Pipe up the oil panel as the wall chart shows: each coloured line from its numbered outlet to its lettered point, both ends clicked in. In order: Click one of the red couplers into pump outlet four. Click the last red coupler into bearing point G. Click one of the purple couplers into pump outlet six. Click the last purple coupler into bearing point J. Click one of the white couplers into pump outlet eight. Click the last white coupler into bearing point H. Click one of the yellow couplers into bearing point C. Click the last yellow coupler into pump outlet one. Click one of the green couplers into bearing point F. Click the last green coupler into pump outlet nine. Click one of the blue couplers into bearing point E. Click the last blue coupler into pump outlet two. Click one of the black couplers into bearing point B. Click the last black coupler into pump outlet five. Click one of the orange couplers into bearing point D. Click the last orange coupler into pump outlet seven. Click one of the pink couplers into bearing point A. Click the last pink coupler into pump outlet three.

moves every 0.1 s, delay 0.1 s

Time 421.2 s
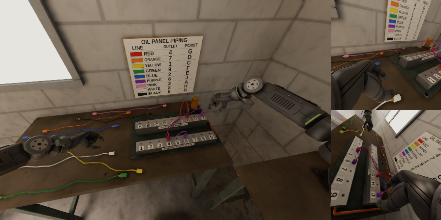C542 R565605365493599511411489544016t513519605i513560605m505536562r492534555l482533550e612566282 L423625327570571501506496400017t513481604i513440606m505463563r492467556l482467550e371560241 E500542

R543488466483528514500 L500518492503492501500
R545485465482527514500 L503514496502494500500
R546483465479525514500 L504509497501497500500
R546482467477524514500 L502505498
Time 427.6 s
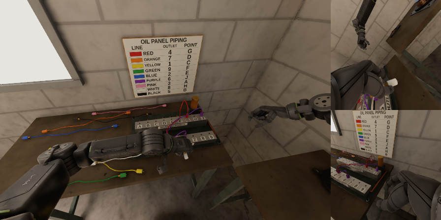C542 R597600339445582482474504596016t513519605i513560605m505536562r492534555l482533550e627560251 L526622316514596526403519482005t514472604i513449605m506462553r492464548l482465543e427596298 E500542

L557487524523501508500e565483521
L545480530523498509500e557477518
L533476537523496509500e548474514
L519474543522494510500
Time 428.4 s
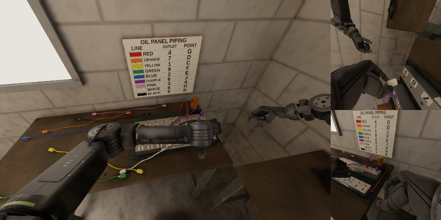C542 R596601339445582482474504596016t513519605i513560605m505536562r492534555l482533550e627560251 L548611339493575566402507482004t514472604i513449605m506463553r492464548l482465543e453584306 E500542

L497532513
L496528505504500502500
L497521501t499493498i501507498r500500499
Lt499496499i501505499m500500501r499500500l500500501
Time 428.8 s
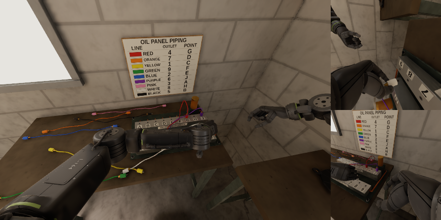C543 R596601339445582482474504596016t513519605i513560605m505536562r492534555l482533550e627560251 L548620346488567573402504481004t514472604i513449605m506463553r492464548l482465543e455589304 E500542

L498506499i501504499m500500502r500501502l500501502
Lm500500503
Lr500501502
hold
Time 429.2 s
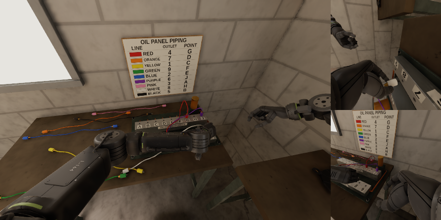C542 R596601339445582482474504596016t513519605i513560605m505536562r492534555l482533550e627560251 L547624346488566574402503481005t514473604i513448605m506463555r492465549l482466545e455591303 E500542

hold
Lt500496499m500501501r500500501l501500501
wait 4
L498499499
hold
hold
hold
L500502502498500502500
L501505504497500504500
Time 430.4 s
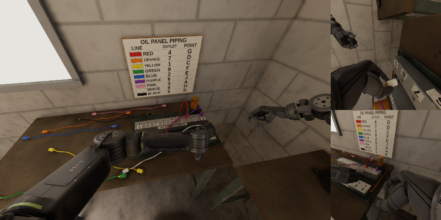C542 R596601339445582482474504596016t513519605i513560605m505536562r492534555l482533550e627560251 L547624346488567574402503481005t514473604i513448605m506464557r492465551l482466546e455590303 E500542

L501507505497501504500
L500507503
L499505501
L499503499498500500500
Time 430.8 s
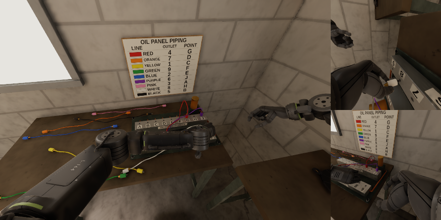C542 R596601339445582482474504596016t513519605i513560605m505536562r492534555l482533550e627560251 L547626348486568572402499482005t514473604i513448605m506464557r492465551l482466546e456590303 E500542

L499501500493499499500
L499499500486499497500
L498498501481500496500
L498497501478500495500t501495499i500505499r500500499e500484508
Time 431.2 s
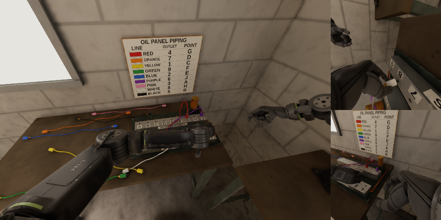C542 R596601339445582482474504596016t513519605i513560605m505536562r492534555l482533550e627560251 L547627348486575565402499481005t513473604i513448605m506464557r492465551l482466546e457589304 E500542

L498497502477500495500e501479509
L498497502477500496500t501494498i501506498l500500499
L499497502477500496500t500493498i501508498m500499499e504481506
L499497501479500496500t500495499i501505499e505484505
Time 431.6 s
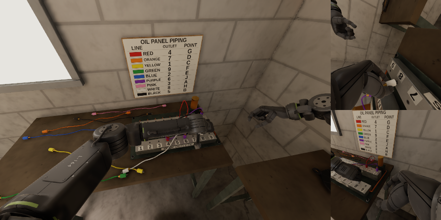C543 R596601339445582482474504596016t513519605i513560605m505536562r492534555l482533550e627560251 L547627348490590543402498482004t514473604i513448605m506464557r492465550l482466545e457583306 E500542

L499497501485499496500
hold
hold
L499499499499500500500
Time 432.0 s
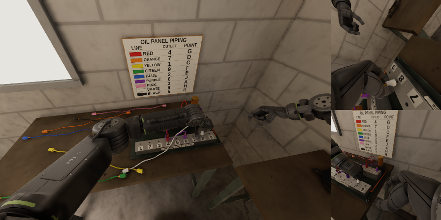C543 R596601339445582482474504596016t513519605i513560605m505536562r492534555l482533550e627560251 L547627348494596528402499481005t514473605i513448606m506463556r492465550l482466545e457580307 E500542

hold
hold
hold
L498495499
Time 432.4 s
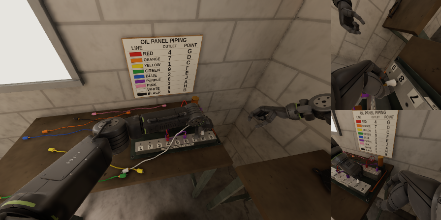C543 R596601339445582482474504596016t513519605i513560605m505536562r492534555l482533550e627560251 L547627348494596527402499481005t514473605i513448606m506463556r492465550l482466545e457580307 E500542

L498491498
L498488498
L499488499
hold
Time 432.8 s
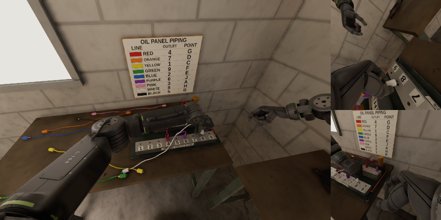C543 R596601339445582482474504596016t513519605i513560605m505536562r492534555l482533550e627560251 L547624348494596527402499481005t514473605i513448606m506463556r492465550l482466545e457579307 E500542

hold
L499498498
hold
hold
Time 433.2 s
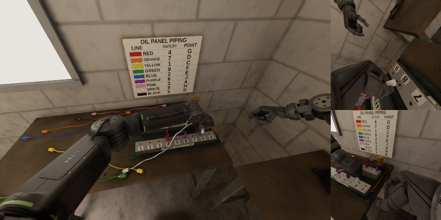C543 R596601339445582482474504596016t513519605i513560605m505536562r492534555l482533550e627560251 L547623348494596527402499481005t514473605i513448606m506463556r492465550l482466545e457578308 E500542

L499499499
hold
hold
L499500498506500501500e500497501
L499502497511500503500
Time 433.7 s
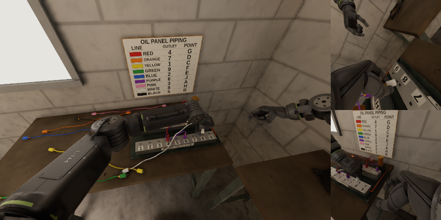C543 R596601339445582482474504596016t513519605i513560605m505536562r492534555l482533550e627560251 L547623348494596527402499481005t514473605i513448606m506463556r492465550l482466545e457578308 E500542

L500503496515500504500
L500503496516501505500
L500503496516501505500
L500504496516501505500
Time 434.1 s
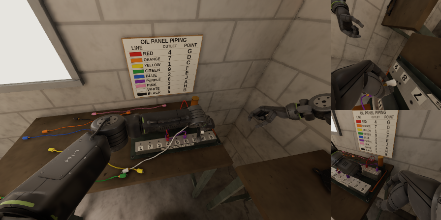C543 R596600339445582482474504596016t513519605i513560605m505536562r492534555l482533550e627560251 L548624348490591540402498481005t514473605i513448606m506463556r492465550l482466545e457577308 E500542

L500504496516501504500
L500504496516501504500
L500504496517501505500e505515494
L500504496516501505500
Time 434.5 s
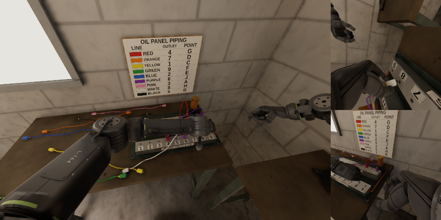C543 R596600339445582482474504596016t513519605i513560605m505536562r492534555l482533550e627560251 L548625348485580558402495482005t514473605i513448606m506463556r492465550l482466545e458580307 E500542

L500505497511500503500
L499505499506500502500
L499505499
L499504500500500500500
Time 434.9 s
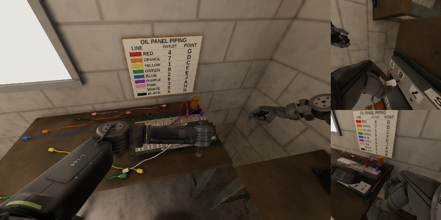C542 R596601339445582482474504596016t513519605i513560605m505536562r492534555l482533550e627560251 L548627348483572568402494481005t514473605i513448606m506463556r492465550l482466545e459583306 E500542

L499502500494500499500
L498500500487499497500
L498499501482499496500i501506498
L498498502479499496500t502493498i501508498
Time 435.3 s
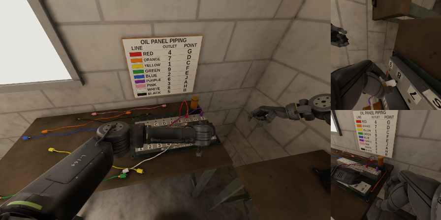C542 R596601339445582482474504596016t513519605i513560605m505536562r492534555l482533550e627560251 L548628348483577561402494481005t513473605i513448606m506463556r492465550l482466545e458583306 E500542

L499498502479499496500t502492497i501509497m500500499r500499499e502490503
L499498502479499496500t502491497i501510497m500500498r500499498l500499499
L499498501479498496500t502490497i502511497
L499498501480498496500t500491497i502510497r500499498l500499498
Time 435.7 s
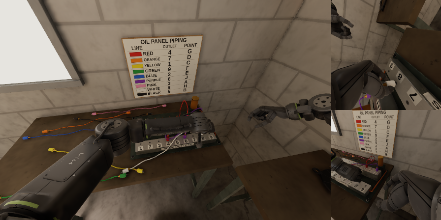C542 R596601339445582482474504596016t513519605i513560605m505536562r492534555l482533550e627560251 L548628348486590541402493482004t514472604i513449605m506463554r492465549l482465544e459580307 E500542

L499499500486499497500t499495498i501506498l500500499
Lt499495499m500500501r500500501
Lt500494499l501501501
L498499499t501494499m500500502r500501502l501501502
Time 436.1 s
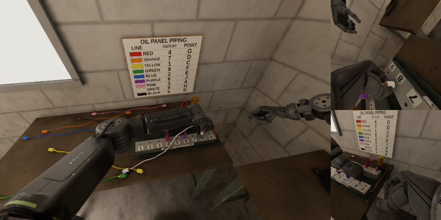C543 R596600339445582482474504596016t513519605i513560605m505536562r492534555l482533550e627560251 L548628348489596526402494482005t512473604i513449605m506463554r492464548l482465543e460580306 E500542

Lt501493498i501507498
Lt501494499i501506499
hold
hold
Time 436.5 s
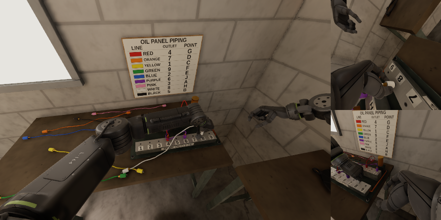C543 R596600339445582482474504596016t513519605i513560605m505536562r492534555l482533550e627560251 L548628348489596526402494482005t512473605i513448606m506463555r492465549l482466545e460580307 E500542

Lt501493498i501508498
L499500499t501491497i501510497
Lt501490497i502511497m500500499r500499499l500499499
Lt501489497i502512496m500500498r500499498
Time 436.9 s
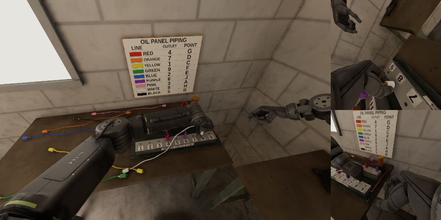C542 R596600339445582482474504596016t513519605i513560605m505536562r492534555l482533550e627560251 L548628348489596526402494482004t512472604i513448606m506463555r492465549l482466545e460580307 E500542

L499500498500500499500t502482494i503519493m500500499
L498500498500500497500t503474488i505526487
L498500498t504473488i506527487m500500499l500500499
L498502498i505526487
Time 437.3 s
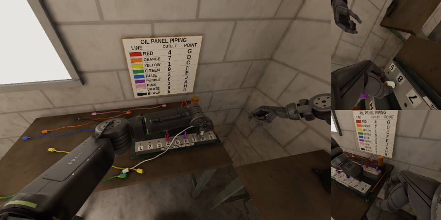C543 R596600339445582482474504596016t513519605i513560605m505536562r492534555l482533550e627560251 L548628348491596526402496482003t512471604i513449605m506463554r492464548l482465544e459580307 E500542

L499503498500500499500
L498506498
L498507498
L497508498500500500500
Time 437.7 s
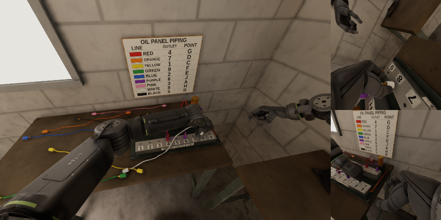C542 R596600339445582482474504596016t513519605i513560605m505536562r492534555l482533550e627560251 L548628348492596527402497482003t511471604i513449605m506463553r492464547l482465543e459581307 E500542

L496508498
hold
L497507499
hold
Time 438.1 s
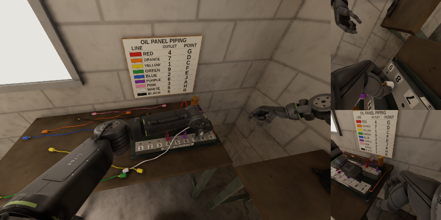C542 R596601340445582482474504596016t513519605i513560605m505536562r492534555l482533550e627560252 L547629348492596527402497482003t510471604i513449605m506463553r492464547l482465543e458582307 E500542

L497506500
hold
L497506500t507470485i506530484
L497508500t507467483i506532482
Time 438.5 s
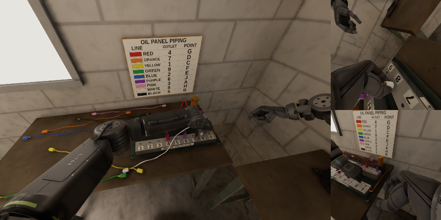C542 R596601340445582482474504596016t513519605i513560605m505536562r492534555l482533550e627560252 L547629348492596527402497482003t509471604i513450605m506463553r492464547l482465543e458582307 E500542

L497509500t508467482i507533481
L496511500e501501499
L495512500t509467482
L494512501
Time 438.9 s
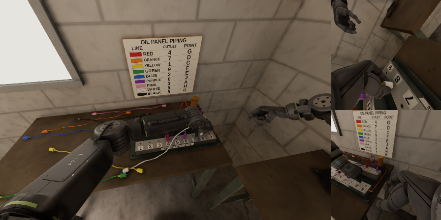C542 R596601340445582482474504596016t513519605i513560605m505536562r492534555l482533550e627560252 L547630348493596527402498482001t506470603i513450605m506463553r492464547l482465543e458582307 E500542

hold
hold
L495510502
hold
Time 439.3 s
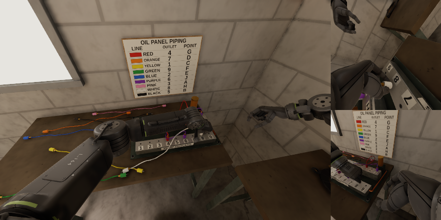C542 R596601340445582482474504596016t513519605i513560605m505536562r492534555l482533550e626561252 L547631348493596527402498482000t504469603i514450605m506463553r492464547l482465543e457582307 E500542

hold
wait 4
L496503501
L497499500
L498497500
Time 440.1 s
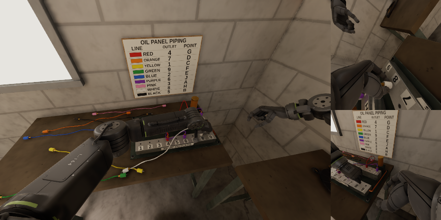C542 R596601340445582482474504596016t513519605i513560605m505536562r492534555l482533550e626560252 L547631347493596527402498482000t504469603i514450605m506462553r492464547l482465543e457582307 E500542

L498495499
hold
R498498498 L498496499
hold
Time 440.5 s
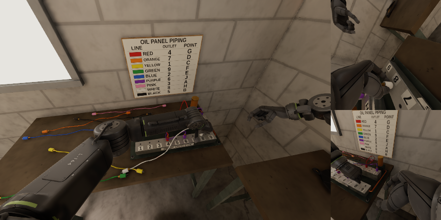C543 R596601339445582482474504596016t513519605i513560605m505536562r492534555l482533550e626560251 L547631346492596526402497482001t505469603i514450605m506463553r492464547l482465543e457582306 E500542

hold
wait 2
Lt510477490i504525488m500500502r500501501l500500501
L498496499t508496498i500506497m500500504r500501504l500501503
Lt508510501i499492500m499500506r500501505l501502506
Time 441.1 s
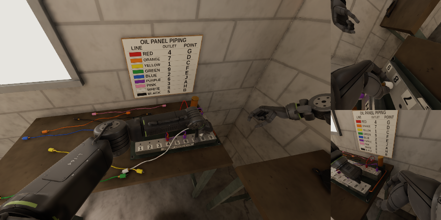C543 R596601339445582482474504596016t513519605i513560605m505536562r492534555l482533550e626560250 L547631346492596526402497482001t505470603i514450605m506463553r492464548l482465543e457582306 E500542

L498496499t507512501i499491500m499501505r500501504
Lt503512501i499491500m499500504r500501503
Lt500505501i499495500m500500504r499500503
Li500499500m500500504r499500504l500500501
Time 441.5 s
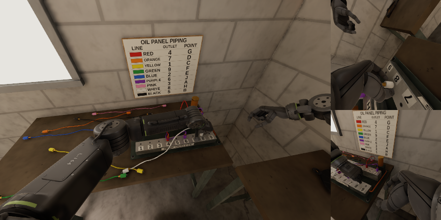C542 R596601339445582482474504596016t513519605i513560605m505536562r492534555l482533550e627560251 L547630347492596527402497482017t513482604i513440605m505464560r492466553l482467549e458581307 E500542

R497500498500499500500 L499498499i500501500m500499505r500500504
R484502493500496500500 L499490497499499500500t500499500m500499505r500501504
R469505487499493499500 L498479496498498499500e497486505
R451509481497489499500 L492464494496496498500e490479508
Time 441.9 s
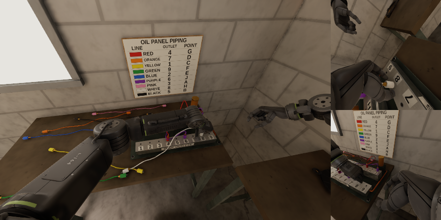C542 R594601338446582480471504596016t513519605i513560605m505536562r492534555l482533550e627560251 L547628346492596526402497481018t513481605i513440605m505463565r491467557l482467550e457580307 E500542

R438511476496487499500 L483452494493493496500r500500499
R429513472495486499500 L466448494488489493500m500500499
R425514471494485499500e496505516 L449451495483486489500m500500498r500500498
R424515471494486499500e494506521 L434462498480483486500
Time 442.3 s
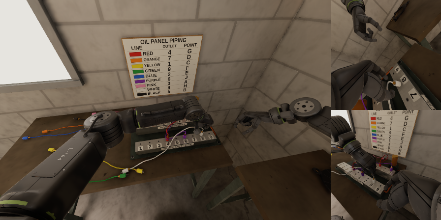C542 R574605330451581469458509590016t513519605i513560605m505536562r492534555l482533550e626561253 L541613344495598517404500472017t513481605i513440605m505463565r491467557l482467550e446573310 E500542

R423514472494486499500e492508526 L424475500478482483500m500500498
R423514473495488499500e489509531 L419486502479482482500
R424514474497490499500 L417492502480482482500
R423515477499493499500 L417494502482482484500
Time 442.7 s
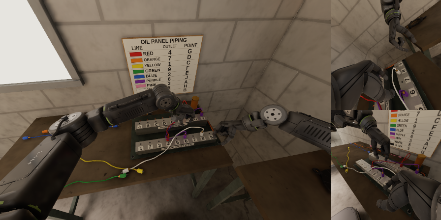C543 R552610322457580458446515583016t513519605i513560605m505536562r492534555l482533550e624563259 L521605344511599496411508455017t513481605i513440605m505463563r491467556l482467550e427576306 E500542

R423515479501495500500 L417495502483482486500
R422515482503499501500 L417494501485482488500e438502459
R422515485505502501500 L417493501486482489500e443496458
R421514490508506502500 L417492500487482491500
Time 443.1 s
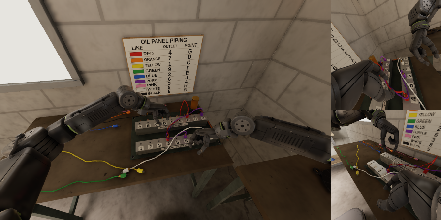C543 R524616315460580455441515579016t513519605i513560605m505536562r492534555l482533550e616569276 L491603344532593481426512434017t513481605i513440605m505463563r491467556l482467550e400579291 E500542

R421515493511509502500 L417491500487482493500
R421516495513512503500 L418490500487482495500
R423516497514514503500 L419489500488481497500
R430517499514513503500 L419489500488481497500
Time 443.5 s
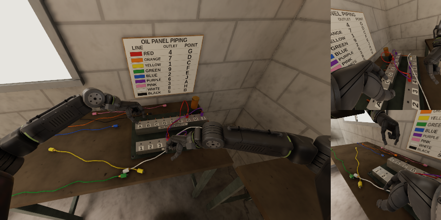C543 R498621313456584469449505586016t513519605i513560605m505536562r492534555l482533550e600581289 L465599345544586476442507418017t513481605i513440605m505463563r491467556l482467550e386575276 E500542

R440517499512512503500 L420491499488480497500
R455517499509509502500 L422495499488480496500
R467516498507506501500 L427499498488480495500e482483468
R479515499 L440507499490481494500e487488474
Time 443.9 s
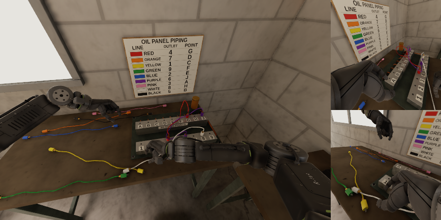C542 R479627313451586484459493591016t513519605i513560605m505536562r492534555l482533550e585595293 L438597345553581475463496407017t513481605i513440605m505463563r491467556l482467550e378570264 E500542

R487512498503502500500 L456513499492483493500
R494509499 L475513499495489495500
hold
hold
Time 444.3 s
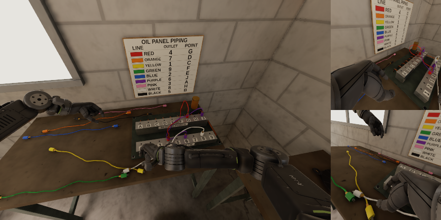C542 R474631313451586488461490592016t513519605i513560605m505536562r492534555l482533550e581599292 L424600345563574479479490403017t513481605i513440605m505463563r491467556l482467550e376568259 E500542

hold
hold
R501499499
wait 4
R502500500 L503499498
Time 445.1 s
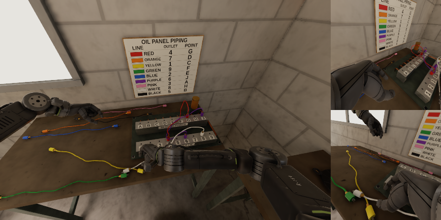C542 R474631313451586488461490592016t513519605i513560605m505536562r492534555l482533550e580599292 L424601345563574479480490403017t513481605i513440605m505463563r491467556l482467550e375568259 E500542

hold
L503499499
hold
R501499499
